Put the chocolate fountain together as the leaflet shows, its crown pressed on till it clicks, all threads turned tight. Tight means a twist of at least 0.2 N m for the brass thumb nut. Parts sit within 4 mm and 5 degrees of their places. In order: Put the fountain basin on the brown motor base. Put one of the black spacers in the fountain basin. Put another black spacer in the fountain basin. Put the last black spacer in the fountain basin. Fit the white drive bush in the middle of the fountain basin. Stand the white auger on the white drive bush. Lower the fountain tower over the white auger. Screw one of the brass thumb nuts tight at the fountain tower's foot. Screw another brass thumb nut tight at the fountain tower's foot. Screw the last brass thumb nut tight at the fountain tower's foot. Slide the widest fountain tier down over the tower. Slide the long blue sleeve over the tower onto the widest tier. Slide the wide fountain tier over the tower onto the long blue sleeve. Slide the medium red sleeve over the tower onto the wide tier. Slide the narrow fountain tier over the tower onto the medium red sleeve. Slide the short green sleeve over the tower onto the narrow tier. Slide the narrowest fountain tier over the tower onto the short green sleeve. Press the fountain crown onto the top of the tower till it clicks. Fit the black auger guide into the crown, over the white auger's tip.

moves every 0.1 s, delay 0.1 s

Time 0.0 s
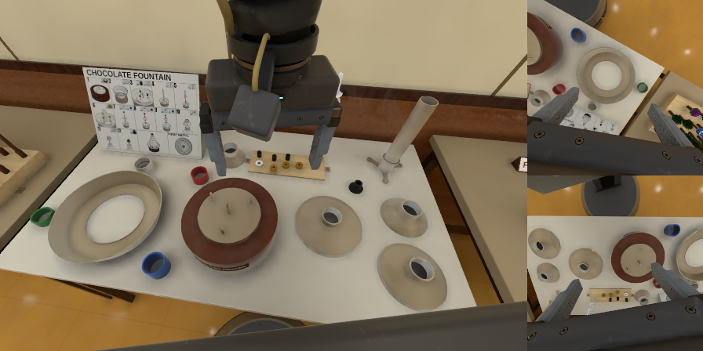C552 R502558298500600500400500491110e567479302 L378557314500600500400500490110e375482250

hold
R505497503499503503500
R513493507498508507500
R526487514496515512500
R538483521493521517500
R546482526491527521500
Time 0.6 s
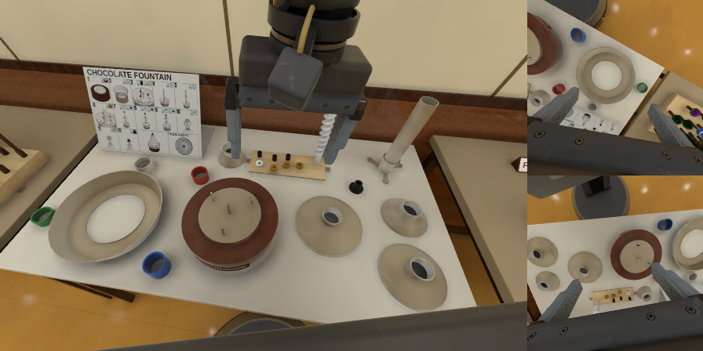C552 R509554302489599497401489504110e578481303 L378558314500600500400500490110e376482250

R550483530490531523500
R552486531489534522500
R553489532488536522500e584552474
R554493533487536521500e575553467
R554498534487536520500e564553464
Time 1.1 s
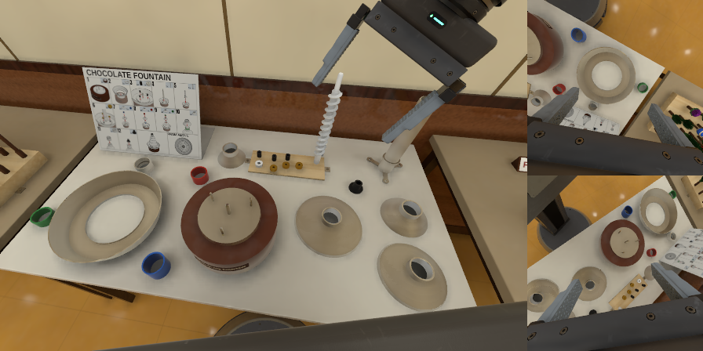C552 R535547318448585498433460563110e629507295 L378557314500600500400500490110e375482250

R555503534486537519500e553552464
R556508535485538518500e546551462
R555512534485537517500
R555516535485537517500
R554520534486537516500
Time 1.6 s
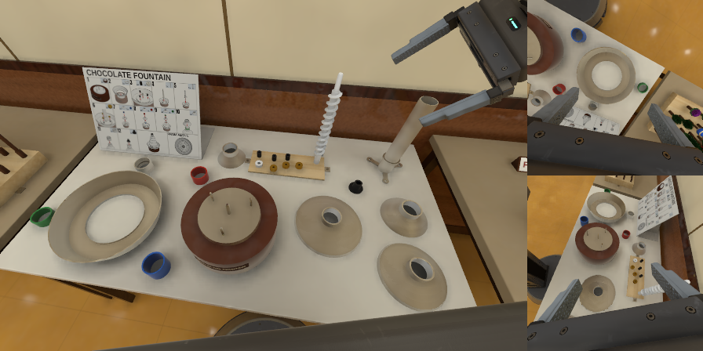C552 R560550333429569516489467594110e648527281 L378557314500600500400500490110e375482250

R554524534486537515500
R551526531487534514500
R547527529488531512500
R537523523490525509500
R527517517493518506500
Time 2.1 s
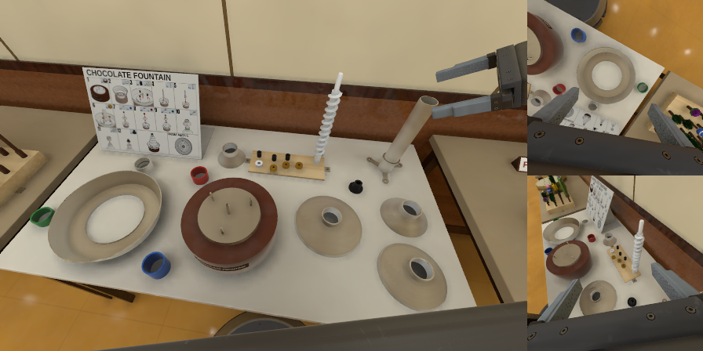C552 R586563349432558544551495586110e657546264 L377557314500600500400500490110e375482250

R516510510496511504500
R506505504
hold
hold
hold
hold
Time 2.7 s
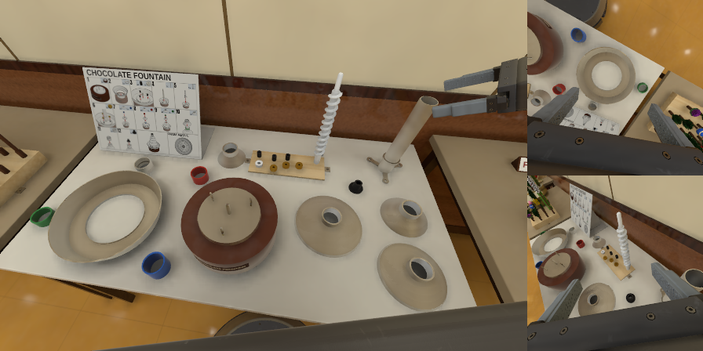C552 R590566352434557549560500580110e657547262 L378557314500600500400500490110e375482250

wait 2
L498499499501501500500
L495498497501503500500
L492497495502505499500
L489496493503507499500
L486495491505509499500
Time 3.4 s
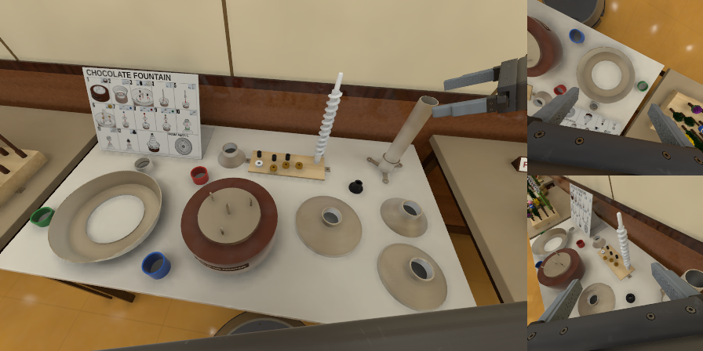C552 R590566352434557549559500580110e657547262 L375557312500600502400501495110e374482248

L483495489506512500500
L481495487506514500500e491504473
L479496486507516500500e491505471
L478497485508518500500e489508468
L477499483509520500500e486513465
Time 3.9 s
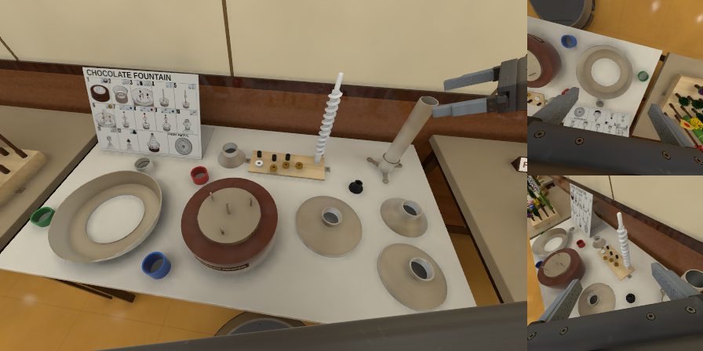C552 R590566352434557548559500580110e657547262 L367554307503599512402501518110e369484236

L477501482510523500500e485517464
L478504482511525501500
L480507484512527502500
L482510485513528503500
L485513487513530504500
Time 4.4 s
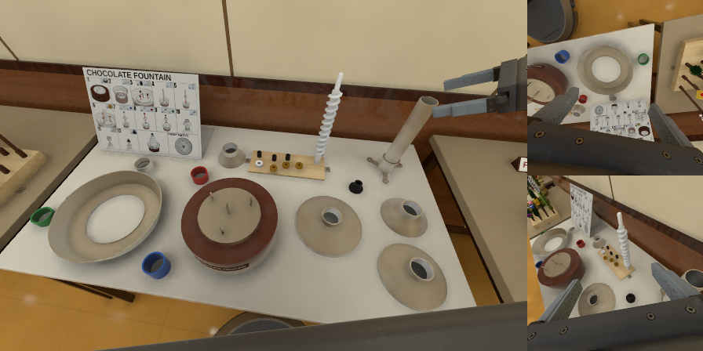C552 R590566352434557548559500580110e657547262 L356556299510596528417493555110e362494218

L487516490515532506500
L491518495516534507500
L496519499517535508500e484540479
L500520503518536509500e484542484
L504520508519537511500e484544490
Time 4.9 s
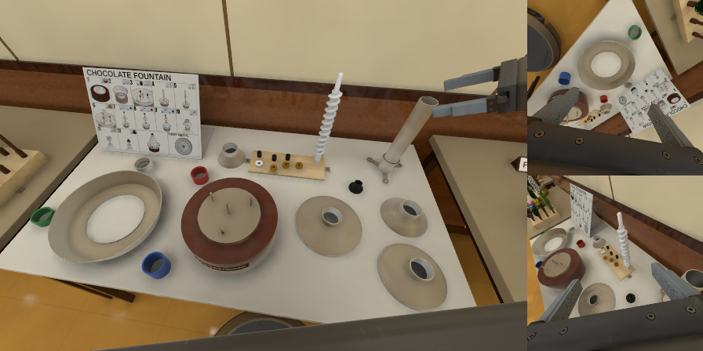C552 R590566352434557548559500580110e657547262 L352564296521587544459467585110e354511205

L507520513520537513500e485543496
L512518517522538514500e486543501
L516515521522537515500e487540505
L520512523523537517500e489536511
L522509526524537518500e489534514
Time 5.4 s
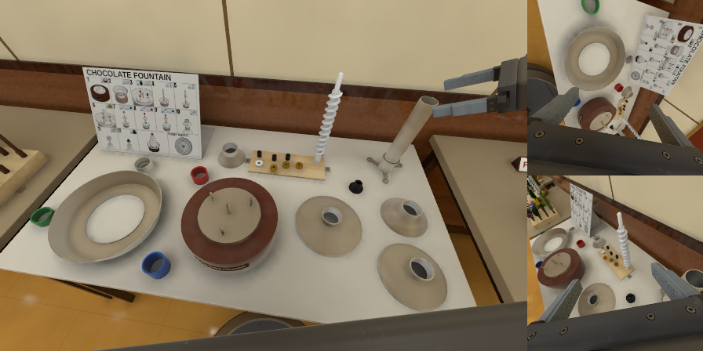C552 R590566352434557548559500580110e658547262 L357573303534576555523436573110e347531203

L524505527524536519500e490530517
L525502527524534519500e492526521
L526499527524532520500e494521523
L528496527524531520500e494517524
L528494525523530520500e495512525
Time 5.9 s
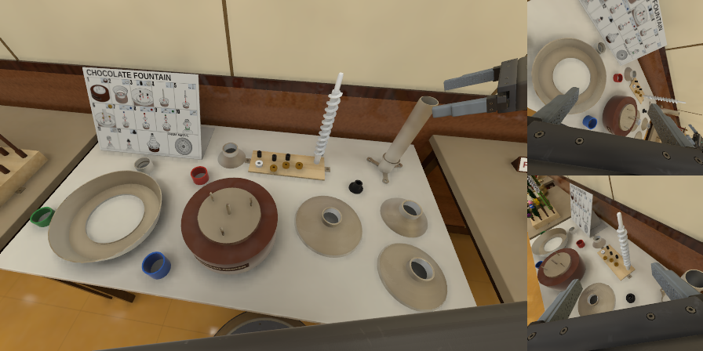C552 R590566352434557549559500580110e658547262 L369575316546565560573434516110e343545212

L526492523522528520500e496508525
L524491521521525519500e497505523
L523491519520523518500e498503521
L522490516518521517500
L520491514516519515500
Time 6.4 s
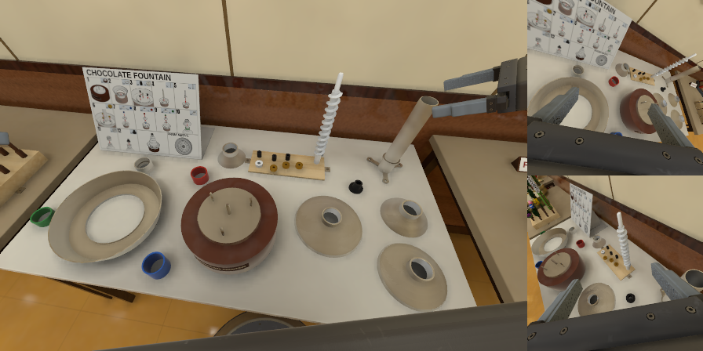C552 R590566352434557549559500580110e657547262 L382570327553559561585469457110e341549226

L517491512515516513500
L514492510513514512500
L512492507511511510500
L510493506508509508500e501497508
L507496504506506506500e501496505
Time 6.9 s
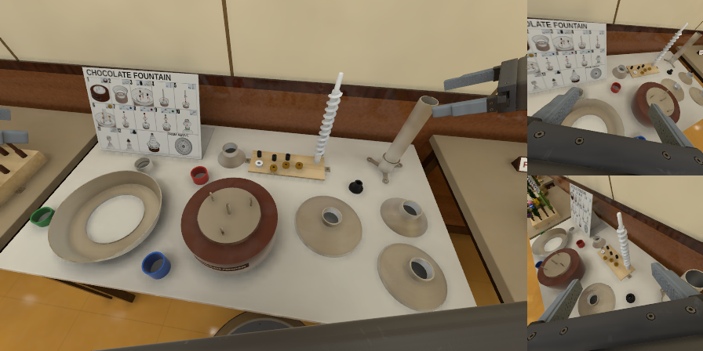C552 R590566352434557549559500580110e657547262 L389567332555558560577494436110e341549231

L504497503504504504500e501497502
Le500499500
hold
hold
hold
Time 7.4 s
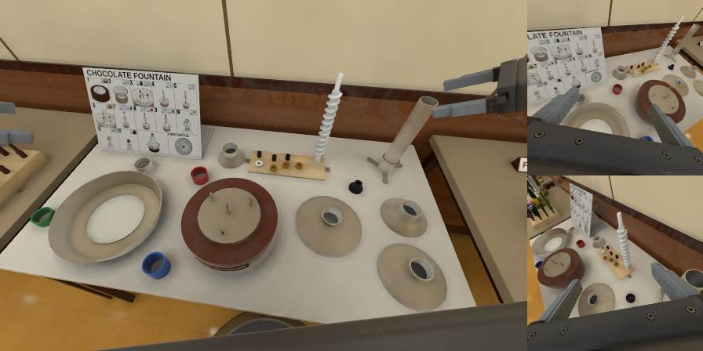C552 R590566352434557549559500580110e658547262 L390566333555557560573500432110e341548233

L493509501497499499460
L485519502495497498460
L474532503491496498460
L466541504489495498460
L460547504487494498460
L457550504487493498460
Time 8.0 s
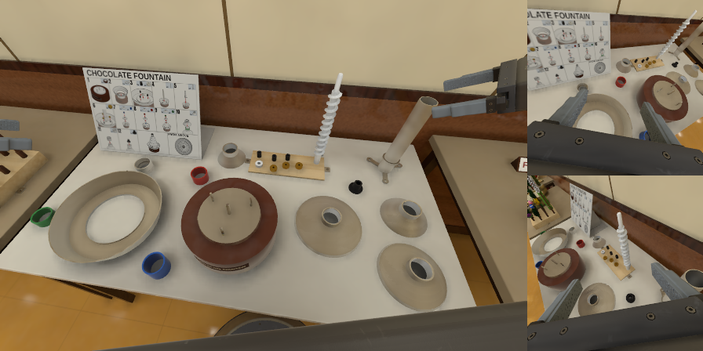C552 R590566352434557549559500580110e657547262 L381577334554562557576492436077e341549234

L457550504486493498465
L456551504486493498500
L457552504486493498500e503503526
L458553505486493498500e504502532
L461553506487493498500
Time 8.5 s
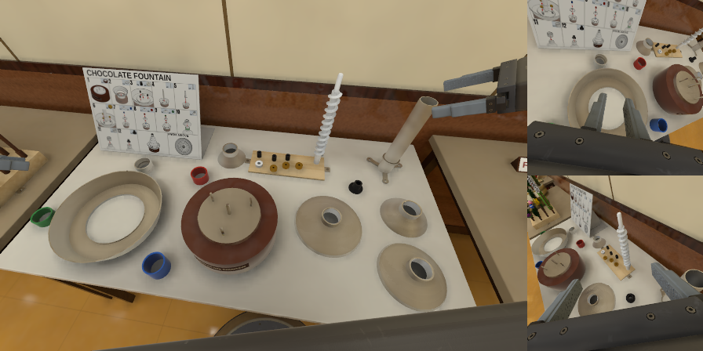C552 R590566352434557549559500580110e657547262 L361601336552572547582475449028e341552242

L465555507487494498500
L469558508487494499500
L473560510488494499500
L483556511490495499500
L493550512493497500500
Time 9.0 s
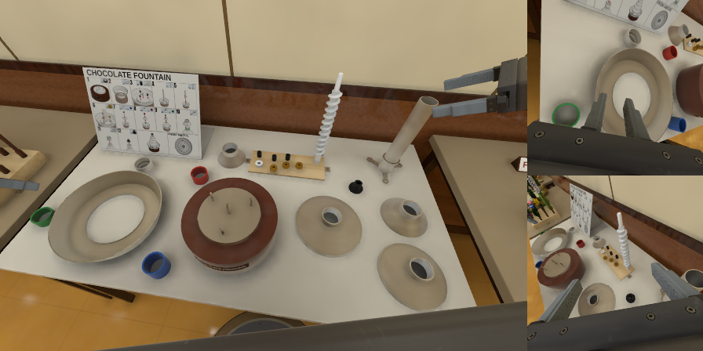C552 R590566352434557549559500580110e658547262 L344628339551578536585462464028e347556265

L503538512496498500500
L508525509
L506512505
hold
hold
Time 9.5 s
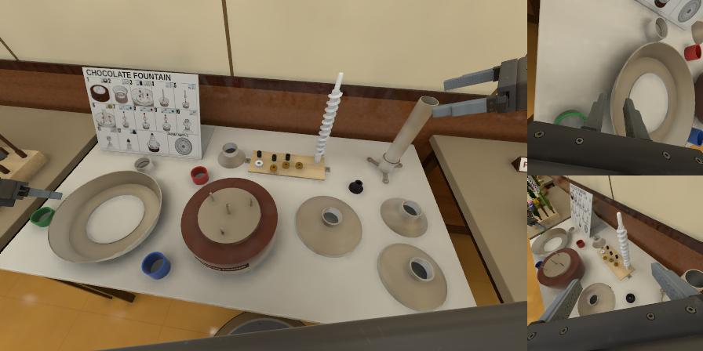C552 R590566352434557549559500580110e657547262 L344645344550580532586458470028e355565279

hold
L506508505
L511517509500500501500
L515523511
L515523511
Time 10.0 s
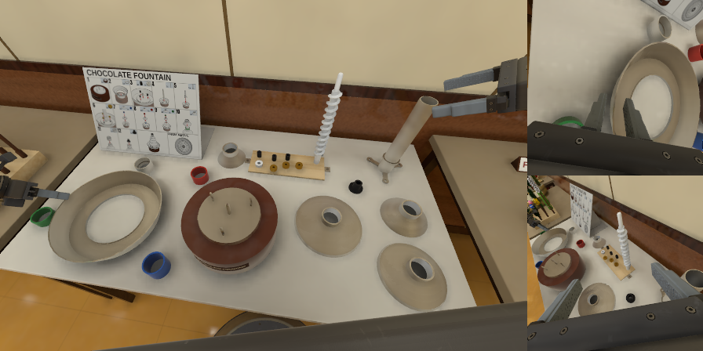C552 R590566352434557549559500580110e657547262 L347649346550581532586459470028e356567280

L513520510
L510515507
L505508503
L501503501
hold
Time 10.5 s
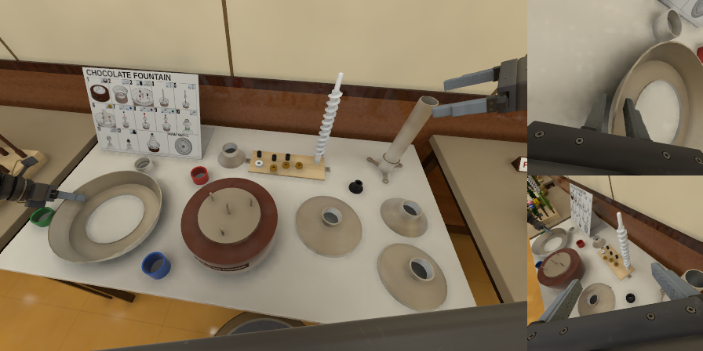C552 R590566352434557549559500580110e657547262 L352657349549581532586459470028e359573283

L500500500
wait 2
L500500500500501500472
hold
L500500500
hold
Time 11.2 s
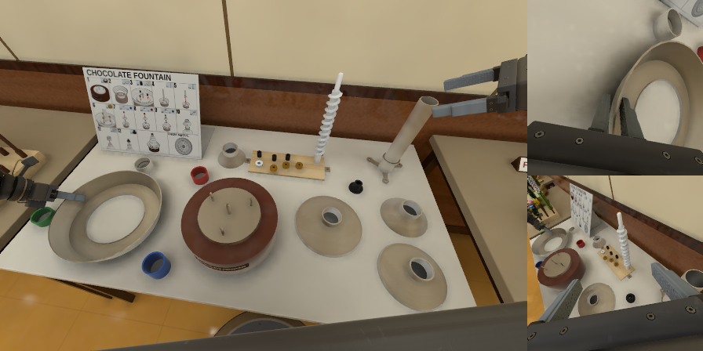C552 R590566352434557549559500580110e658547262 L352657350550581532586459469009e360573284

hold
hold
hold
hold
L500488500
L501474500
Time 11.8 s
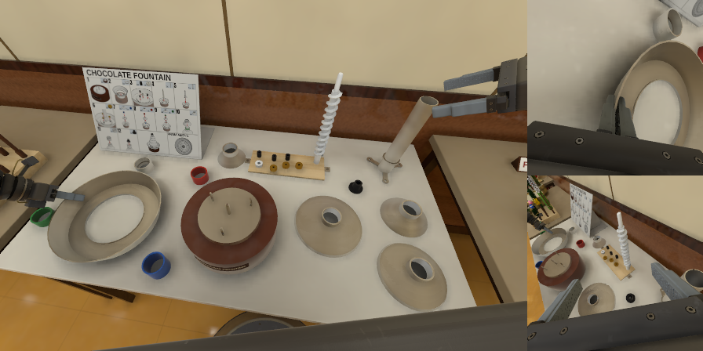C552 R590566352434557549559500580110e657547262 L352657350549581532586460469003e359572283

L507456498
L518446495500501497500
L531446492500503496500
L543452491499505496500
L550459491499506496500
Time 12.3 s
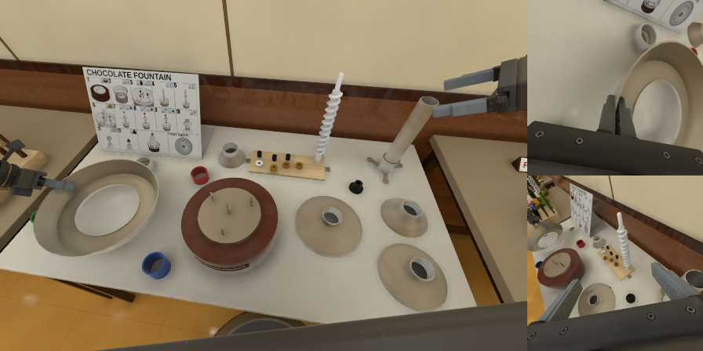C552 R590566352434557549559500580110e658547262 L358636348548582532587462467003e349561269

L553463492499506496500
L555466493499506496500
L557468495498507497500
L557471496498507497500
L559472498499507496500
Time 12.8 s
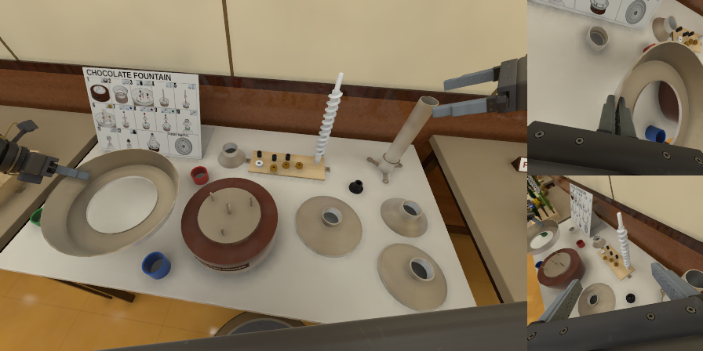C552 R590566352434557548559500580110e658547262 L381622345550582528584462460003e347558264

L559476498499506496500
L560478499499507497500
L561481500498507497500
L562483502498507497500
R501500500 L562486503498506497500
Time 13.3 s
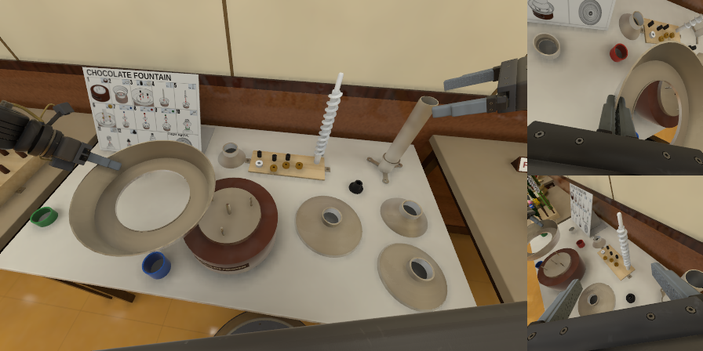C552 R590566352434557549559500580110e658547262 L409611345553582523579462452003e350556272

L562489503499506498500
L561492502498506497500
L561495503498506497500e526500536
L558503502498506497500
L552512501499506498500
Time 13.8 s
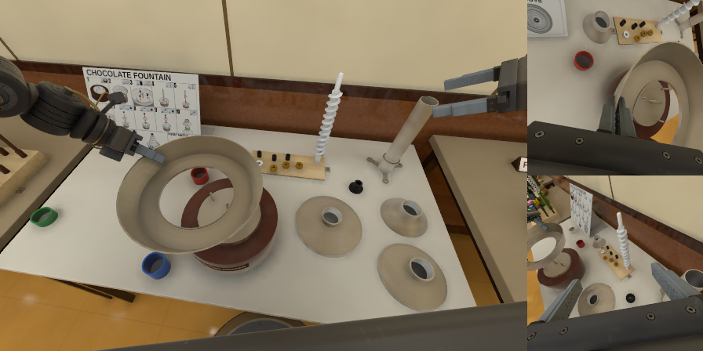C552 R590566352434557549559500580110e658547262 L438607347555582518574462445003e361556288

L534527500
L515538499
L502539499
L498530498
L499515498
